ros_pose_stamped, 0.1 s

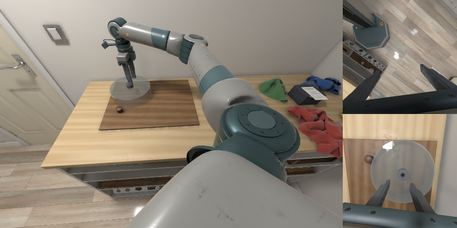R 697 -422 130, -1 1 -100, 59 -80 -1, 62. L 379 423 272, 0 0 -100, 0 100 0, 128. Base. Head -51 49. Camera 105 -60 572, 42 -51 -75, -77 -64 0
right_pose: {position: {x: 0.6966, y: -0.4218, z: 0.1295}, orientation: {x: -0.950, y: -0.313, z: 0.005, w: 0.005}}
right_gripper: {position: 0.0624}
left_pose: {position: {x: 0.3794, y: 0.4233, z: 0.2720}, orientation: {x: 0.001, y: -1.000, z: 0.000, w: 0.001}}
left_gripper: {position: 0.1280}
base: {forward: 0.0000, left: 0.0000, turn_left: 0.000}
head: {pan: -0.881, tilt: 0.848}

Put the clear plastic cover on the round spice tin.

right_pose: {position: {x: 0.7212, y: -0.4120, z: 0.1209}, orientation: {x: -0.950, y: -0.313, z: 0.001, w: 0.000}}
left_pose: {position: {x: 0.3792, y: 0.4233, z: 0.2720}, orientation: {x: 0.001, y: -1.000, z: 0.000, w: 0.000}}
